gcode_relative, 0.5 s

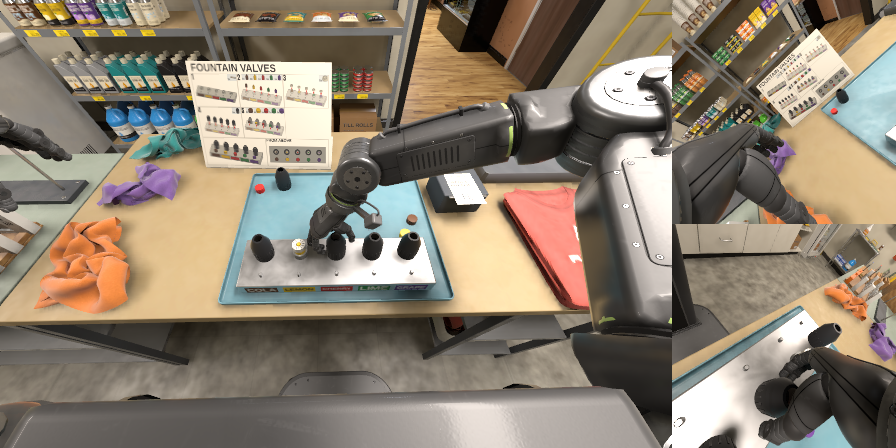R 404 -8 88, 5 -30 -95, -15 94 -30, 55, tips 13 6 105, 20 73 105, 6 73 105, -8 33 56, -18 33 50. L 382 402 307, 0 0 -100, -100 0 0, 81, tips 13 10 103, 18 -89 104, 3 -89 105, -11 -90 102, -24 -88 86. Base. Head -1 53. Camera 127 0 528, 60 -2 -80, -2 -100 0

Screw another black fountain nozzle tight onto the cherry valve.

T1 G91 G1 X-0.4 Y0.1 Z-0.1 A0.1 B0.1 C59.5 S55.7
